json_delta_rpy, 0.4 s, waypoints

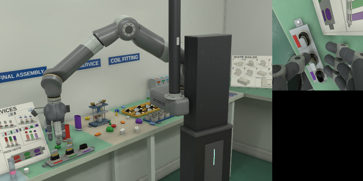R 167 653 904, 8 0 -100, 99 -10 8, 30, tips 0 -28 176, 30 25 178, 0 25 178, -30 25 178. Base. Camera -1122 881 1434, 87 -43 -24, -45 -89 -3

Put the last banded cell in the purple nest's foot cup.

{"arm": {"position": {"x": 50.5, "y": -36.4, "z": -2.0}, "rotation": {"roll": 0.0, "pitch": 1.7, "yaw": -24.7}, "grip": 0.20, "thumb": {"thumb_x": 0.0, "thumb_y": -0.2, "thumb_z": -0.1}, "index": {"index_x": 0.0, "index_y": 0.4, "index_z": 0.1}, "middle": {"middle_x": 0.0, "middle_y": 0.1, "middle_z": -0.1}, "ring": {"ring_x": 0.0, "ring_y": -0.4, "ring_z": 0.3}}}
